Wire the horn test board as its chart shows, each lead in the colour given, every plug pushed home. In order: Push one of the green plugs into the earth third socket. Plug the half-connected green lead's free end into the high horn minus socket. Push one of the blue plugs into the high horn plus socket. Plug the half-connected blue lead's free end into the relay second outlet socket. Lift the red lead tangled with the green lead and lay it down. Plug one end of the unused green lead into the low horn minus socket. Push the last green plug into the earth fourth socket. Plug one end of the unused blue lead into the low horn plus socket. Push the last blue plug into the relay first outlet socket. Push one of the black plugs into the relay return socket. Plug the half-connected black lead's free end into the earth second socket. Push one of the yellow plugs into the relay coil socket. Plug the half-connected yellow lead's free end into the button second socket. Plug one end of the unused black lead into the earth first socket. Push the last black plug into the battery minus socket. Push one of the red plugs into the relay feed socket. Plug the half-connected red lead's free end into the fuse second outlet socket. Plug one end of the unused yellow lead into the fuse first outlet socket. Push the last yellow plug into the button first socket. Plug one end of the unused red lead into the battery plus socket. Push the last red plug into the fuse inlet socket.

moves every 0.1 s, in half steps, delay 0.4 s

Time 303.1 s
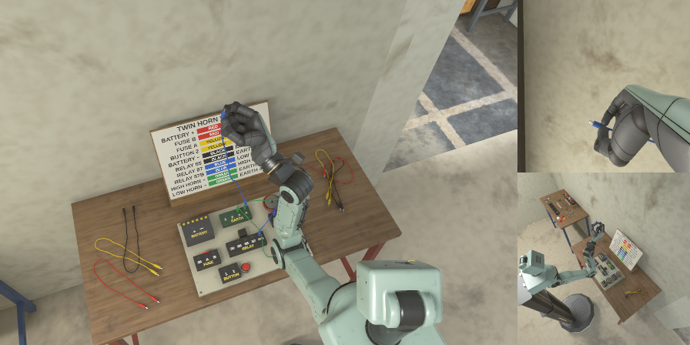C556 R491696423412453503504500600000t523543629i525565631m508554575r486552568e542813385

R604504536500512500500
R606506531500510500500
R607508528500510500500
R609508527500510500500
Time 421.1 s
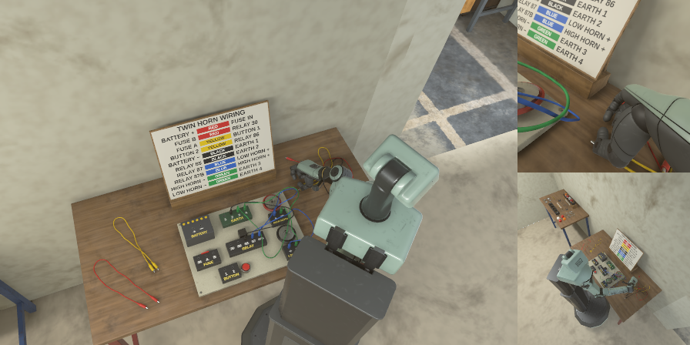C556 R558893497471596499449485585005t524541627i524576631m508553590r487548580e582849390

R526508471498504501500t497488506
R522504473t497487506
R515492481t497487505
R509480491498502501500t497489504
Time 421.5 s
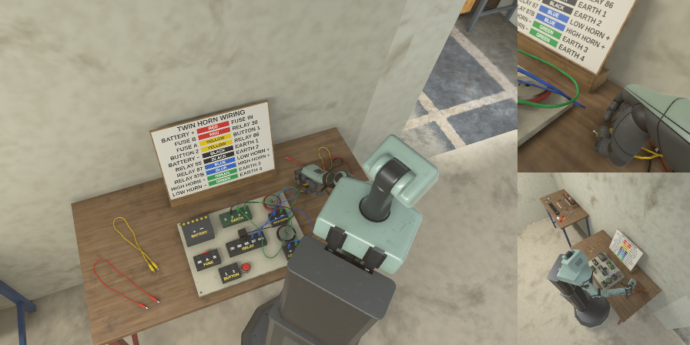C556 R563893492470595500452485586003t523542625i524576631m508553590r487548580e582850384

R510478511493504504500t498493502
R515482528485506510500t501503499
R520494544478508514500t502507498
R523502549474510516500t502507498
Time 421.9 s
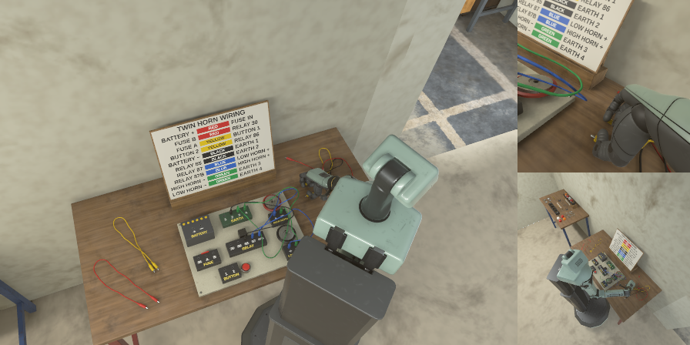C556 R567891488470595500453485587014t521531630i524576631m508553590r487548580e581850381

R519504542478510514500
R513502529485508510500
R507500514494506505500
hold
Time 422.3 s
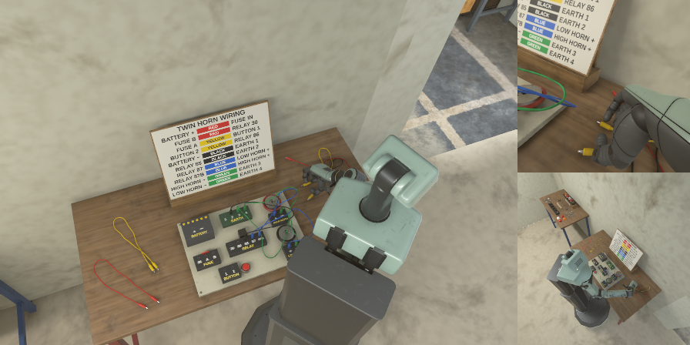C556 R570889494462592490459494591012t521533630i524576631m508553590r487548580e586848394

hold
hold
R495504498t500499500
R489510497499498498500t500498500i500499500
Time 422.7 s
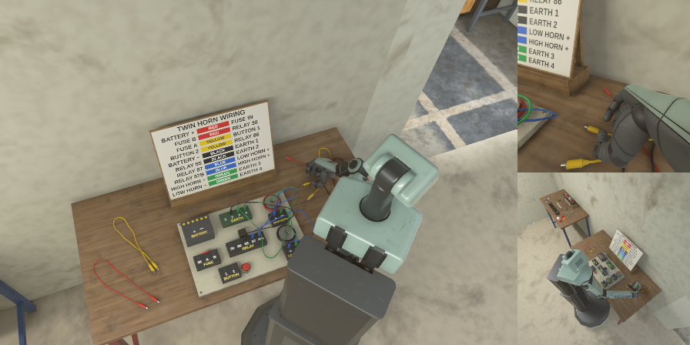C556 R572889499455588483464500593010t522536629i524576631m508553590r487548580e588846400

R486518494t500501499i500497499m500500499r500500499
R485522492500498500500t500501500i499500500m499500500r500500501
R487522493t500502500i500501500r500500501
R494520497
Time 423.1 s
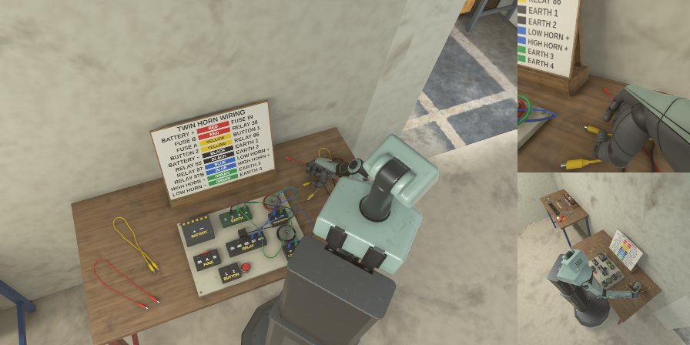C556 R572889499456588483464500593010t522535629i524576631m508553590r487548580e587846400

R497516499
R499512498r500500499
hold
hold
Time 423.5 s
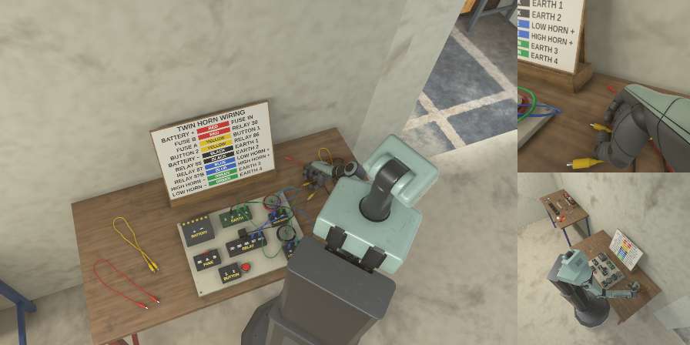C556 R569894497456588482463500593009t522536629i524576630m507553589r487548580e586847398

hold
Rt499499501
hold
Rt499502501i500497500
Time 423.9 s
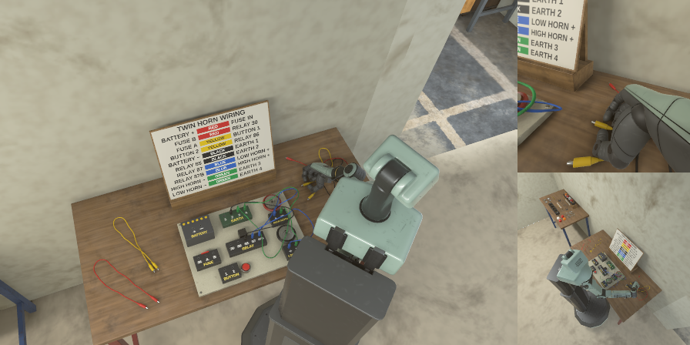C556 R569895497456588483463500593008t523537628i524576630m507553589r487548580e586847398

Rt499504501i500495501
hold
Ri500495500
Ri500495500
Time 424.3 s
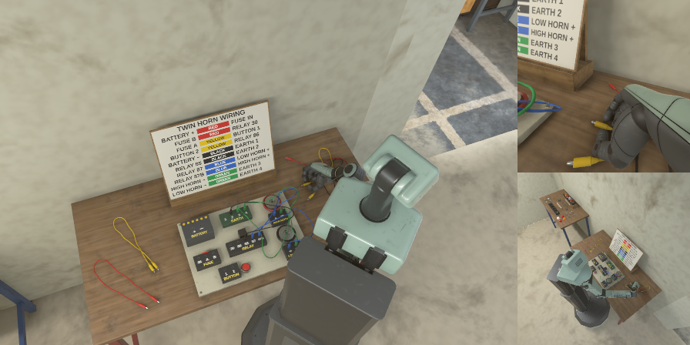C556 R569895497456588483463500593008t523537628i524576630m507553589r487548579e586847398

Ri501495500
Rt499503500i500495500
Rt499504500i500495500
Rt499500500i500499499
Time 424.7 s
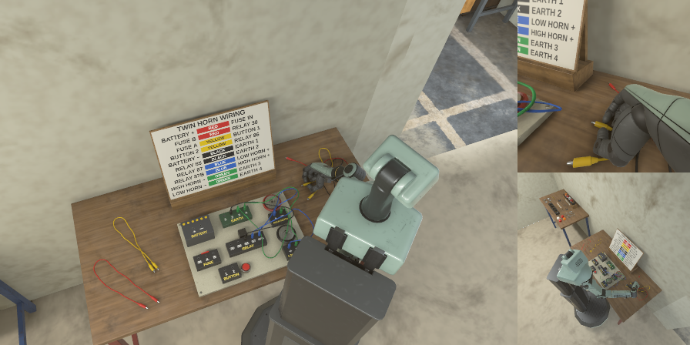C556 R569895497456588483463500593002t523540628i524571631m507552589r487548579e586847398

Rt500502499i501497498m500500499r500500499
Rt500505498i501494497m501500496r500500496
Rt500506498i501493497
Rm500500496r500500496
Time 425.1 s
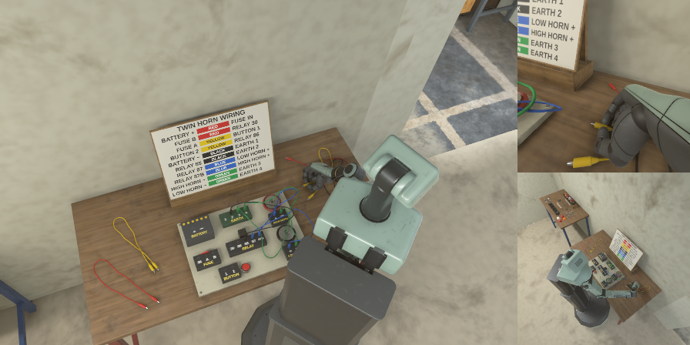C556 R569895497456588483463500593000t523542629i525567631m507552589r487548579e586847398

R498504501m500500496r500500497
R498502501m500500496r500500497
Rm500500496r500501497
R499498498
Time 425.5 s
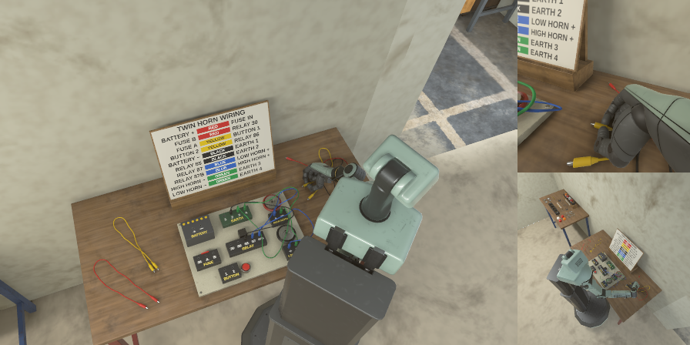C556 R569895497456588483463500593000t523542628i525565630m508552586r487548576e586847398

R499490498m500500496r500501497
R500482500t501505498i501496498r500501497
R500476500t500503499i500497499m500501497
R500472500t500502499i500498499m500501500r500501500
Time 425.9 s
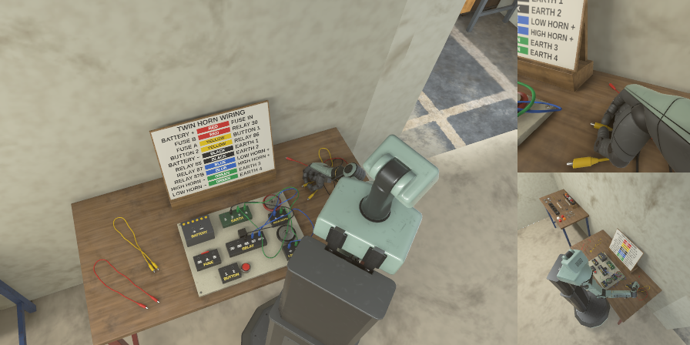C556 R569895497456588482463500593000t523542628i525565630m508553580r487549572e586847398

R501470502m500500502r500500502
R501472502m500500503
R500478500t501503499i501497499r500500502
R499488498
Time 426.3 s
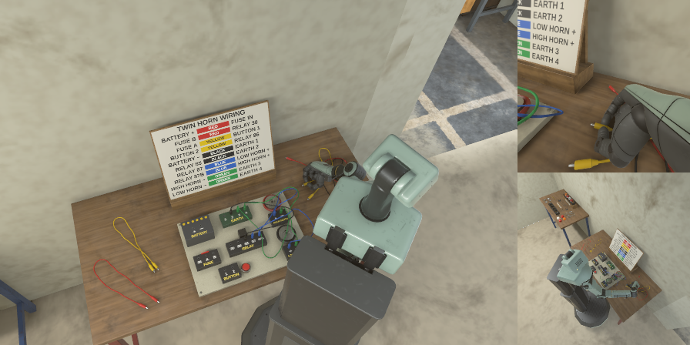C556 R569891497456588483463500593000t522542628i525565631m508553577r487550569e586847398

hold
hold
hold
hold
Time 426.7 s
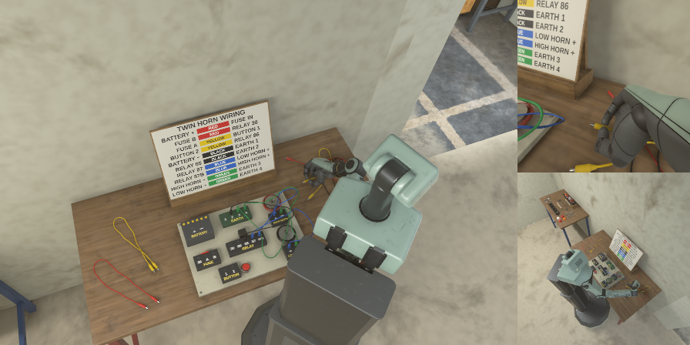C556 R569886497456588482463500593000t522542628i525565631m508553579r487550571e586847398

R502492499498498505500t500504499i500496498
R503482501496496513500t500505498m500500499r500500498
R504470500492496524500i501495498m500500498
R506456499489494535500t501505498m500500497r500501497
